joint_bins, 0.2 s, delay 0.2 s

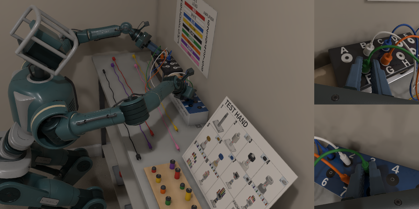R joints 119 31 -120 85 -88 30 31, 663 -99 91, 70 39 -60, 49 -87 -1, 10. L joints 97 57 -84 75 -66 46 -26, 661 295 123, 69 -53 -49, -60 -80 1, 16. Torso joints 140. Base. Camera -38 -1301 951, 34 76 -56, 93 -38 5

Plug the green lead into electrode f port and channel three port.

129 128 127 129 126 127 130 47 129 128 128 128 127 129 129 72 128 128 128 128
